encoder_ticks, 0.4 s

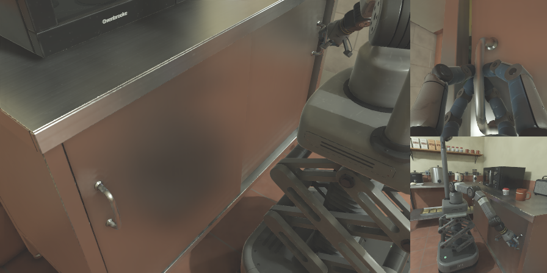R joints 66 84 51 -102 -25 32, 357 -535 630, 61 -36 -70, 79 35 51, 7, tips 0 -13 123, 14 0 122, 0 8 120, -8 0 120. Torso joints 91. Camera -104 715 1213, 50 -59 -64, -77 -64 -1
2804,2999,2631,884,1760,2411,7,0,-13,123,14,0,122,0,8,120,-8,0,120,91

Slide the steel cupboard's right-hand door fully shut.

2812,3042,2534,776,1739,2528,0,1,-5,119,3,-2,117,0,3,117,-3,0,117,91
